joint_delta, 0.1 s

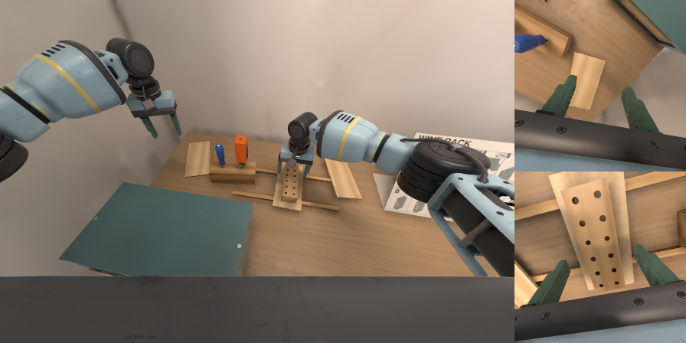R joints 97 20 -93 65 82 -79 57, 586 -138 101, 0 0 -100, 18 98 0, 90. L joints 111 36 -85 67 88 -96 44, 607 294 275, 1 1 -100, -22 98 1, 64. Torso joints 465. Base. Head 0 50. Camera 153 0 618, 64 0 -77, 0 -100 0

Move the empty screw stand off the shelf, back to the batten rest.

R480491498474490518485500 B500500500
